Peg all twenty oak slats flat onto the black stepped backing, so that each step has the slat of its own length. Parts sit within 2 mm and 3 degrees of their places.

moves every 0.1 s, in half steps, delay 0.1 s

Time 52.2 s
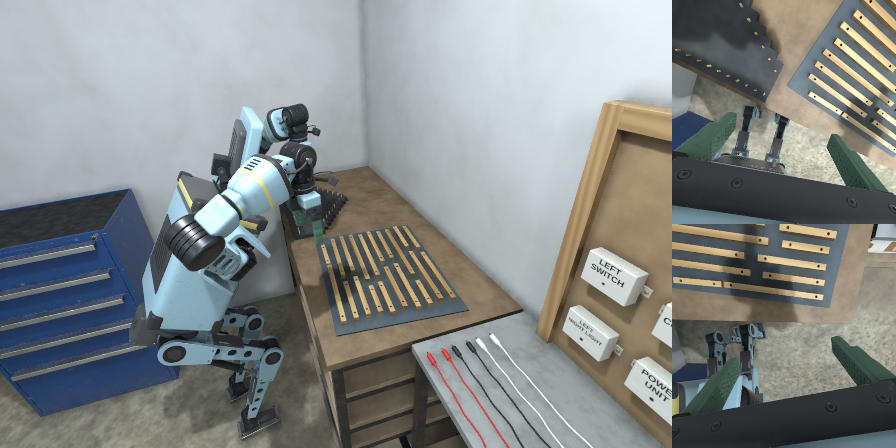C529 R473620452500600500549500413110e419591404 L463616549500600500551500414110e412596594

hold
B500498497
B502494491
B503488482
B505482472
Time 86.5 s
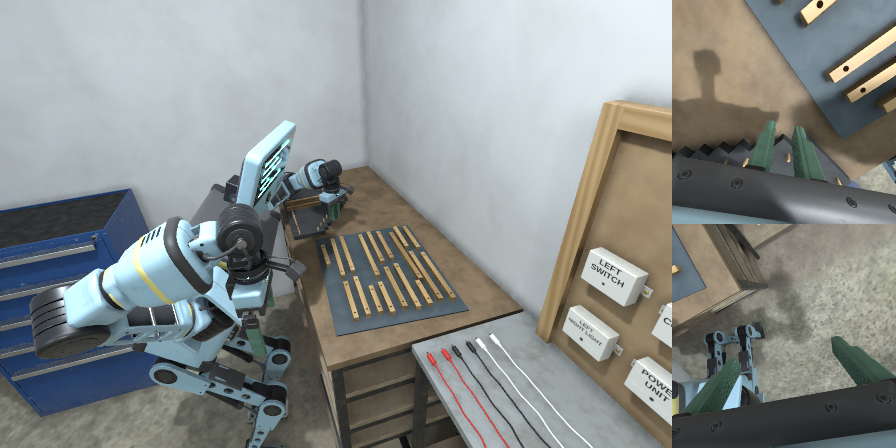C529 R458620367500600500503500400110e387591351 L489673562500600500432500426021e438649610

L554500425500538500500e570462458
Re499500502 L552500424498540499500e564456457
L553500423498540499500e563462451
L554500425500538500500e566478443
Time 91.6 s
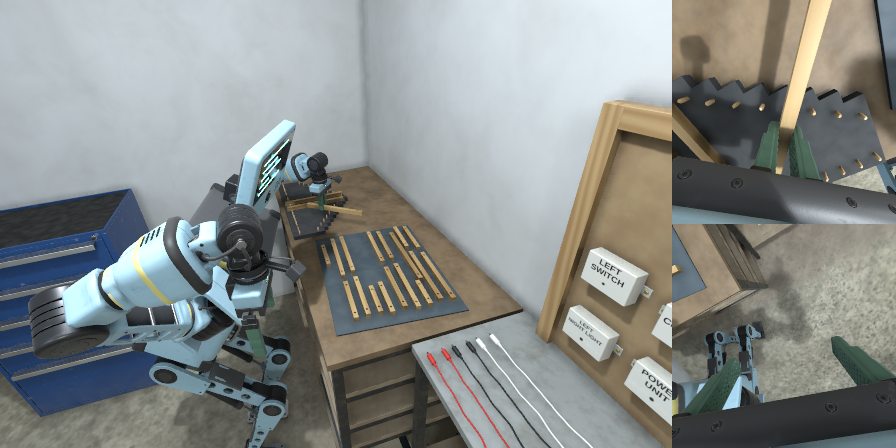C529 R458620367500600500503500400110e387591351 L472673592501600500459500409014e404646617

L444498592500460500500e426506490
L442500591502462501500e430496488
L442500591502462501500e433482485
L442500594500462500500e435466482
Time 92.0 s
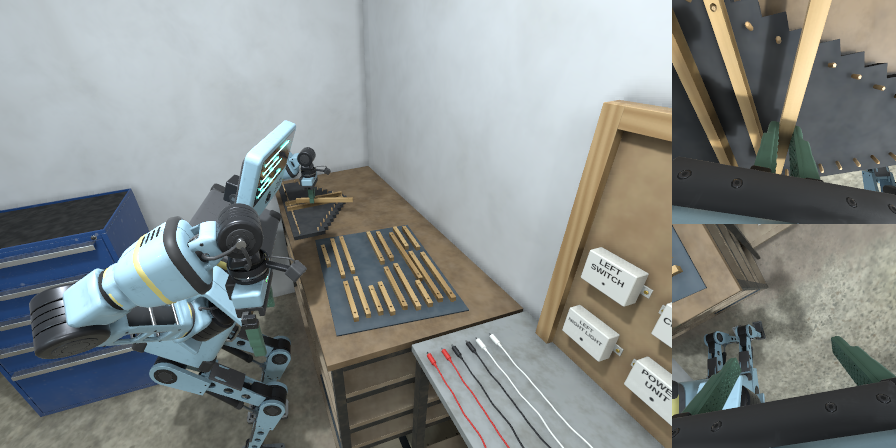C529 R458620367500600500503500400110e387591351 L458673615500600500491500400014e384646614

L442500594500462500500e442456479
L446502585500464500500e452452479
L457508570503470499500e466458482
L470512550503478499500
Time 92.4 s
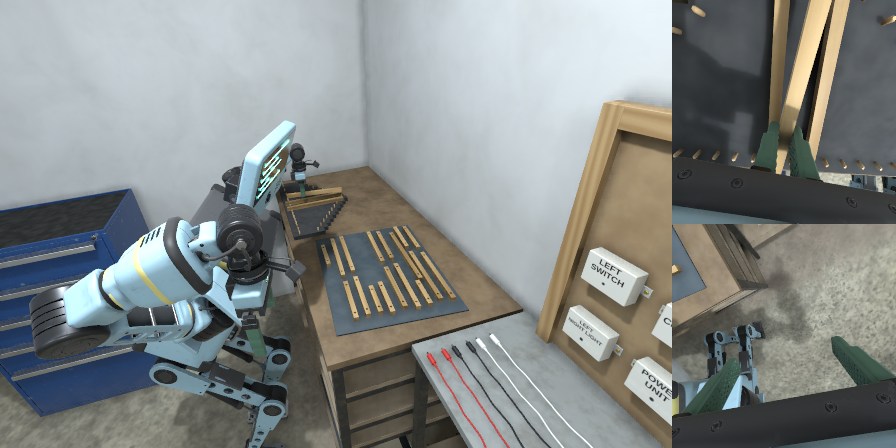C529 R458620367500600500503500400110e387591351 L445674634500600499518499402014e374636610

L483518527500488500500
L494516513500496500500
hold
hold
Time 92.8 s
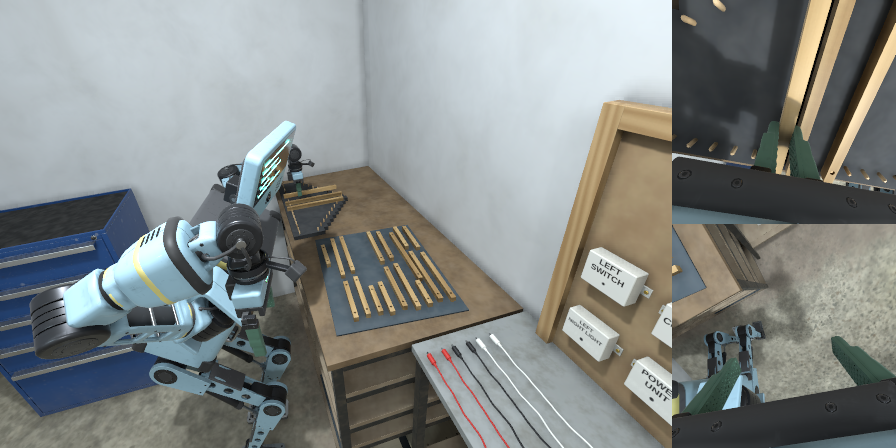C529 R458620367500600500503500400110e387591351 L442677640500600500526500403014e373636609

hold
hold
hold
L501500498
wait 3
L500504500
L499506502
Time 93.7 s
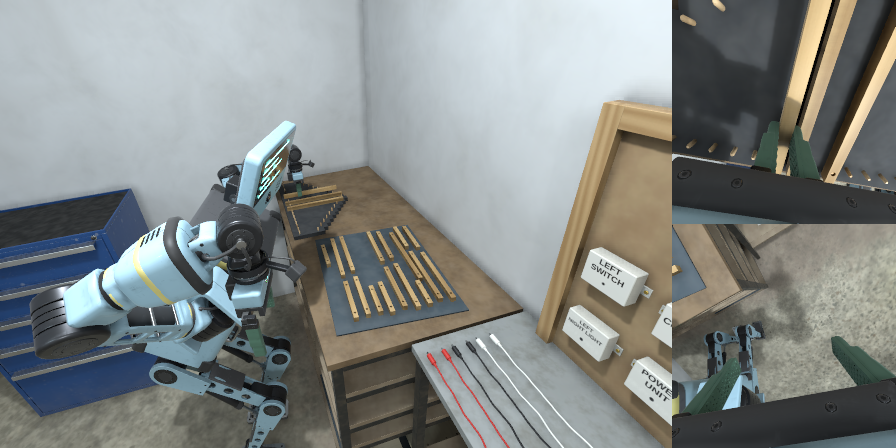C529 R458620367500600500503500400110e387591351 L442677639500600500526500403014e373636609

L499504502
hold
hold
L499502502
L499504502501500498500
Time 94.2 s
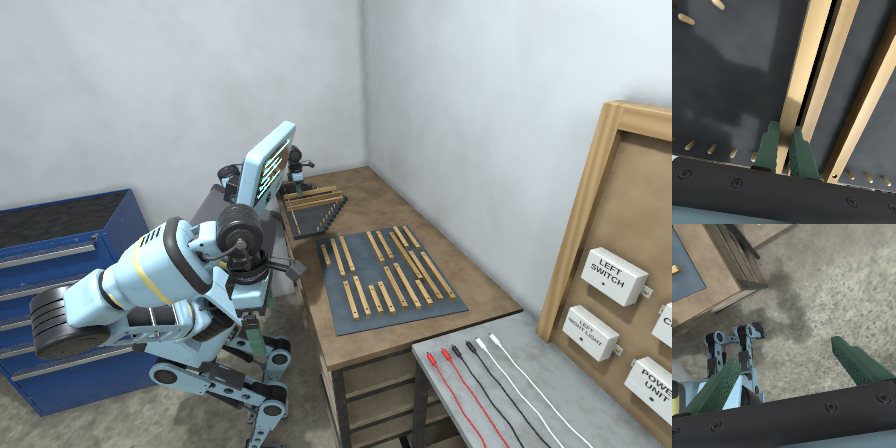C529 R458620367500600500503500400110e387591351 L442678640500600500526500403014e373636609

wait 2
L500500500
hold
L500502500
L500510500
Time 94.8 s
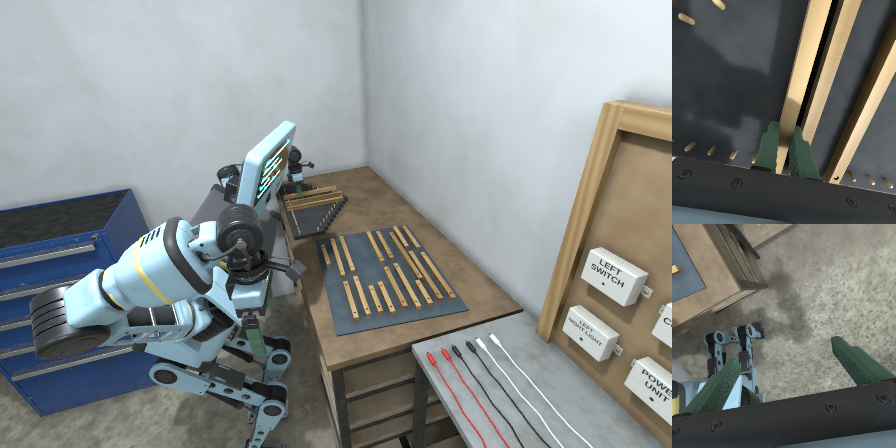C529 R458620367500600500503500400110e387591351 L442679640501600501526501403014e372636609

L500520500
L500526500
L500526500
L500516500
